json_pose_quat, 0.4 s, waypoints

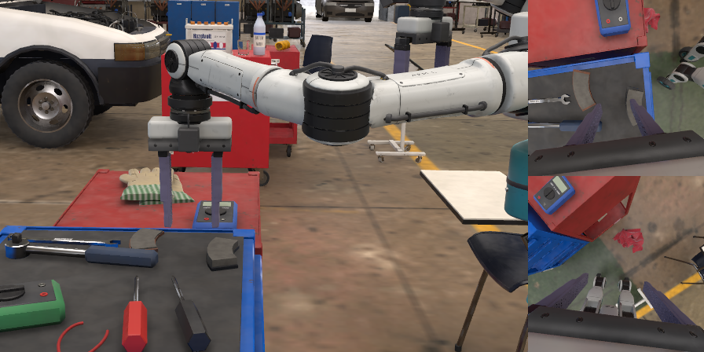R 373 5 1094, 0 0 -100, 0 -100 0, 128. L 469 514 942, 0 -1 -100, -71 -71 1, 66. Camera -395 1247 1319, 67 -70 -26, -72 -70 2
{"right": {"position": [0.373, 0.005, 1.094], "rotation": [0.000, -1.000, 0.000, 0.000], "gripper": 0.128}, "left": {"position": [0.469, 0.514, 0.942], "rotation": [0.005, 0.924, -0.383, 0.000], "gripper": 0.066}}

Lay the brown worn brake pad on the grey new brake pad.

{"left": {"position": [0.565, 0.532, 0.930], "rotation": [0.002, 0.924, -0.383, 0.001]}}
